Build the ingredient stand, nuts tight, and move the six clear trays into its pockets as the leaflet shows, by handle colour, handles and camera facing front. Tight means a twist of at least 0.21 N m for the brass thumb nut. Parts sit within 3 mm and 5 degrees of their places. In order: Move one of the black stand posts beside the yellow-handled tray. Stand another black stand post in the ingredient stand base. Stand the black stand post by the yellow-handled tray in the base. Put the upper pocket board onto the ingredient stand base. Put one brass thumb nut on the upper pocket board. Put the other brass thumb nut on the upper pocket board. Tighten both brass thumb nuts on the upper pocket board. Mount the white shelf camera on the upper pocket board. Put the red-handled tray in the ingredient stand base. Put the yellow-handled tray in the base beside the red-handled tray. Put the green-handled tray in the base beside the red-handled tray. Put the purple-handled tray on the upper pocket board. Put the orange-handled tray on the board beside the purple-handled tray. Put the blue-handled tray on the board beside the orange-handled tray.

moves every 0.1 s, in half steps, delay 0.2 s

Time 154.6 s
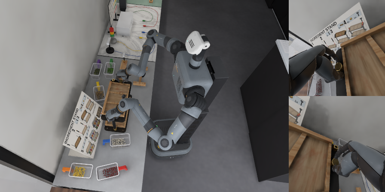C556 R466808489500600500413500549008t515530623i525565624m506545564r486542557e529749558 L456809405501600499598499521021t517479624i526428625m506456574r487460567e545771347

R501500503500498500500i500501500
R502500501500496500500t500499500i500501500
R502500501500494500500t501499500i500502500
R501500503500494500500t501497500i500503500
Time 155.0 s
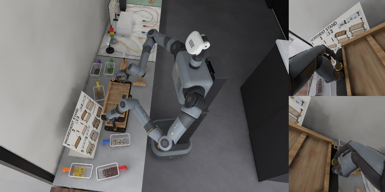C556 R466808489500600500411500546012t514528623i525568625m506545564r486542557e530749559 L457809405501600499598499521021t517479624i526428625m506456574r487460567e545771346

Rt502491500i501507500m500499505r500499504
Rt502492500m500500506r500499505
Rt501496500i500503500m500500506r500499505
Ri500499500m500500506r500499505
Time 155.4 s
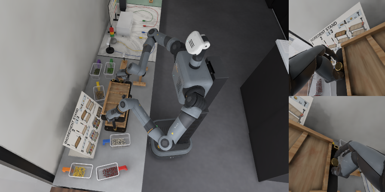C556 R466808490500600500410500544022t516521624i526574625m506544568r487541560e530748560 L457809405501600499598500521021t517479624i526428625m506456574r487460567e545771346

Ri500497500m500499505r500499505
hold
Rm500500502
R501494498r500500501
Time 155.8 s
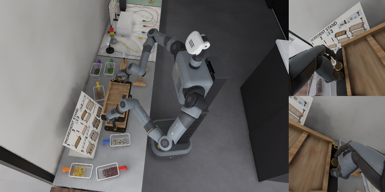C556 R466808490500600500410500544021t517520623i526572625m506543574r487540566e530748560 L457809405501600499598500521021t517479624i526428625m506456574r487460567e545771346

R501484498
R500470500
R500456500
R500456500
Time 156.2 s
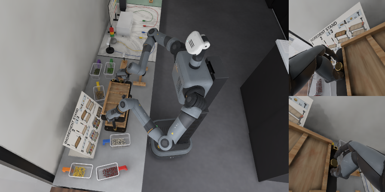C556 R466805490500600500410500544021t517520623i526572625m506544575r487540566e530747560 L457809405501600499598500521021t517479624i526428625m506456574r487460567e545771346

R500468500
R500482500
hold
hold
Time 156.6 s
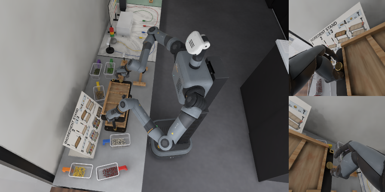C556 R466798490500600500410500544021t516520623i526572625m506544575r487540566e530744561 L457809405501600499598500521021t517479624i526428625m506456574r487460567e545771346

hold
Rt500499500i500502500m500500501
Rt500491501i501511502m500502513
Rt500479501i502524501m500512533
Rt500472499i502526500m500542546
Rt501475497i502522497m500555535
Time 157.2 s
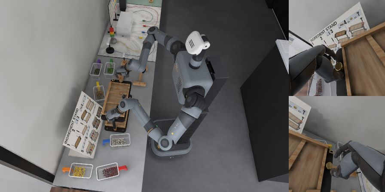C556 R466798490500600500410500544036t516512625i527584627m506545590r487540566e530744561 L457809405501600499598500521021t517479624i526428625m506456574r487460567e545771346

Ri501512497m500550516
Rm500528501
Rm500511499
hold
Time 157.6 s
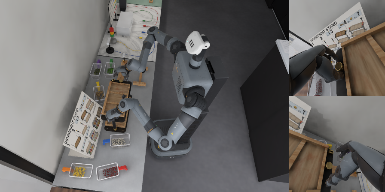C556 R466798490500600500410500544096t517488622i529604624m506600625r487540566e530744561 L457809405501600499598500521021t517479624i526428625m506456574r487460567e545771346

R501496503t500512502i500497500m500494500 L500494500
R501488510501498498500t500517502i499491500m500488500 L500484500
R498488529t499517501i499490500m500488500 L500470500
R494492554503496499500t499512500i499492499m500488500 L501454498
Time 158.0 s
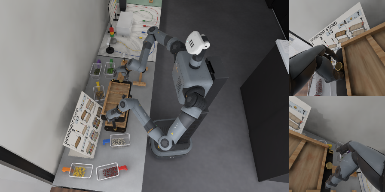C556 R466797490500600500410500544092t517493623i528600625m506603624r487540566e531743561 L457808405501600499598500521021t517479624i526428625m506456574r487460567e545770346

R493500577504496498500t500512500i499493499m500488500e548448537 L503448486
R491508594504496498500t500509500i499490500m500488500e555440533 L506454465
R490514602504496500500t500508500i499489500m500488500 L510468439e528478463
R491520605504494500500i499490500m500495500 L513484416e544482451
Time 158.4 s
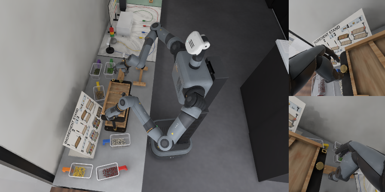C556 R465796503502600502409500542061t517511624i527588625m506587624r487540566e540733568 L457799402500600499598500521021t517479624i526428625m506456574r487460567e545766343

R490522602504494498500i500496500m500495500 L516502403e556482449
R488520601504496498500m500498500 L515508400e563474453
R490524602505494499500t501509499i500496499m500494499r500500498 L519518402
R491526605507492499500t500500499i500499500m500499500r500500501 L522520404
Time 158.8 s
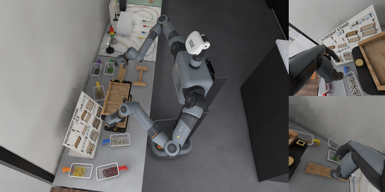C556 R462801529503600506407501538045t517516624i526578625m506577624r487540566e551722572 L460796381500600499598500521021t517479624i526428625m506456574r487460567e557761333

R494526604508490498500t500499500i500499500r500500501 L524518410
R500524601514486496500r500500501 L522512421
R505526600516482496500m500501500 L516504435
R514530597516482496500 L510500458
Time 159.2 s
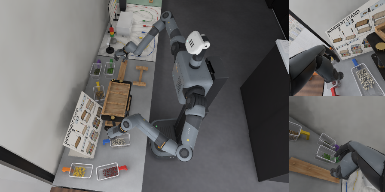C556 R461807552504599513404500529043t517517623i526577625m506576624r487540567e556717573 L465800362501600499598500521021t517479624i526428625m506456574r487460567e571756326

R519532600515484497500 L506498478
R519536600513488498500 L502498492
R517538592510492499500
R513544579507492499500
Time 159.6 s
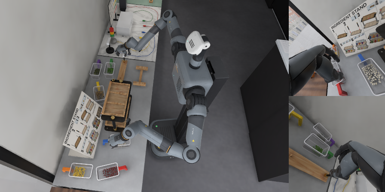C556 R464813572505597524402500518044t517517623i526577625m506577624r487540567e559715573 L467800355501600500598500521021t517479624i526428625m506456574r487460567e574753324

R509542558504494500500
R505532532
R504520514502498501500
hold
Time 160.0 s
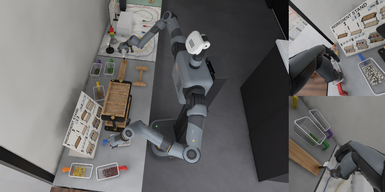C556 R466823588504596528401500514044t517517623i526577625m506577624r487540567e559720574 L467800356501600499598500521021t517479624i526428625m506456574r487460567e574753324

L500500500
hold
hold
hold
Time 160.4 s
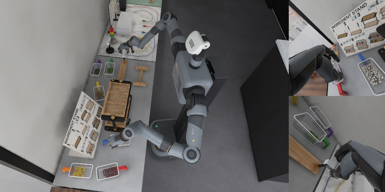C556 R466824588504596529401500513044t517517623i526577625m506577624r487540567e559721574 L467800356501600499598500521021t517479624i526428625m506456574r487460567e574753324

hold
R498498499
hold
R498500499
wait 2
R501510503
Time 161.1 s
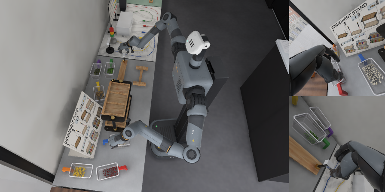C556 R466824588504596529401500513044t517517623i526577625m506577624r487540567e558721574 L467800355501600499598500521021t517479624i526428625m506456574r487460567e574753324

R501522505
R501536507
R501544507500498500500e487530499
R501540507e491526500
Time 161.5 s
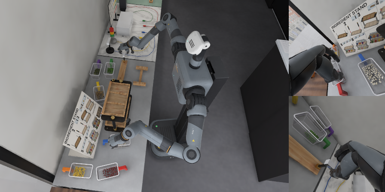C556 R466827589504596529401500513044t517517623i526577625m506577624r487540567e558725574 L467800355501600499598500521021t517479624i526428625m506456574r487460567e574753324

R500526504 Le499494497
R503514502
R500502500
hold
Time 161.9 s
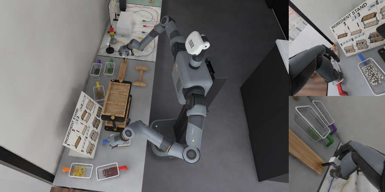C556 R466835590504596529401500512044t517517623i526577625m506577624r487540567e556729574 L466800356501600499598500521021t517479624i526428625m506456574r487460567e574753324

hold
R496502500
R493504501
hold
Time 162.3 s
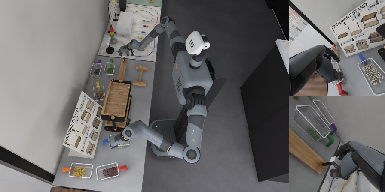C556 R466835590503596529401500512044t517517623i526577625m506577624r487540567e556730574 L467800355501600499598500521021t517479624i526428625m506456574r487460567e574753324

hold
R500498500
hold
Rt500503500i500497500m500498500
Rt500505500i500495500m500495500
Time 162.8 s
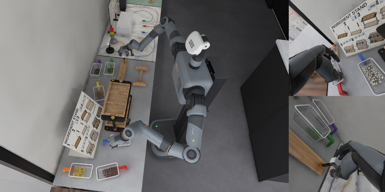C556 R465835590503596529401500512044t517517623i526577625m506577624r487540567e556730574 L467800356501600499598500521021t517479624i526428625m506456574r487460567e574753324

Rt500505500i500495500
Rt500504500i500495500m500495500
Rt500504500i500495500m500495500
Rt500504500i500495500m500495500
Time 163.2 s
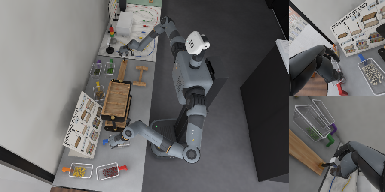C556 R465835590503596529401500512033t517522624i526571625m506572624r487540567e556730574 L467800356501600499598499521021t517479624i526428625m506456574r487460567e574753324

Rt500504500i500495500m500495500
Rt500504500i500495500m500495500
Rt500504500i500495500m500495500
Rt500504500i499495500m500495500
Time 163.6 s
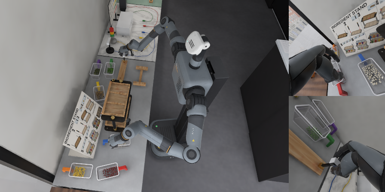C556 R465835590503596529401500512023t517526624i525565625m506565624r487540567e556730574 L467800356501600499598500521021t517479624i526428625m506456574r487460567e574753324

Rt500499500i500499500m500495500
Rt500507498i500497499m500498499r500500499
Rt501515496i500494498m500496498r500500497
Rt502522493i499491497m500493496
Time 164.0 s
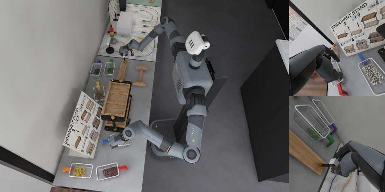C556 R465835590503596529401500512020t517526624i525562625m506562625r487540567e556730574 L467800355501600499598500521021t517479624i526428625m506456574r487460567e574753324

Rt502520494r500500497
Ri499489496m500491496r500500497
Rr500500497
Rr500500497
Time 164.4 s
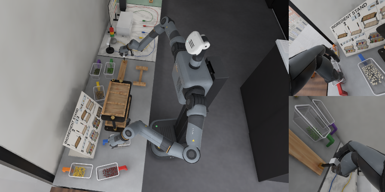C556 R465835590503596529401500512017t517529623i525562625m506562624r487540563e556730574 L467800356501600499598499521021t517479624i526428625m506456574r487460567e574753324

hold
R500498500i499490497r500501497
R500488500
R500474500
R501458498r500501498
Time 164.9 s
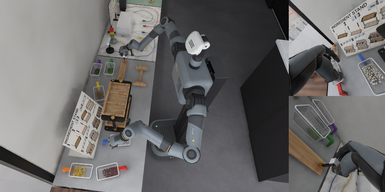C556 R465835590503596529401500512017t517529623i525562625m506562624r487541559e556729574 L467800356501600499598499521021t517479624i526428625m506456574r487460567e574753324

R501448494
R497446477
R492448457
R486448435
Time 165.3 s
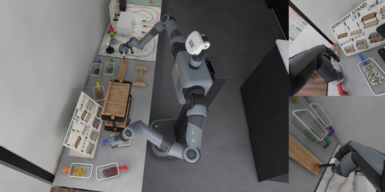C556 R465825589503596529401500512017t517529623i525562625m506562624r487542557e558721573 L467800356501600499598499521021t517479624i526428625m506456574r487460567e574753324

R483448417
R484450406
R484452403501502498500
R482454402
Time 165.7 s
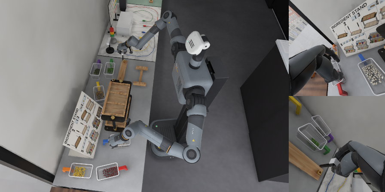C556 R462814574503596529401500512017t517529623i525562625m506562624r487542556e558716573 L467800356501600499598499521021t517479624i526428625m506456574r487460567e574753324

R479456403
R481460411
R484466422
R489474439
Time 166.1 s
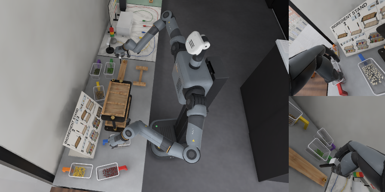C556 R458803550504595530401500513017t517529623i525562625m506562624r487542556e554719572 L467800355501600499598500521021t517479624i526428625m506456574r487460567e574753324

R492480454500502500500
R492474449
R490466437e470514492
R488458420
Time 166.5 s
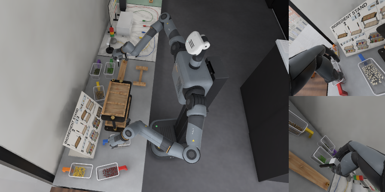C556 R456798540504595530401500514017t517529623i525562625m506562624r487542556e549723571 L467800355501600499598500521021t517479624i526428625m506456574r487460567e574753324

R486454407
R486454400
R487456401
R486456403
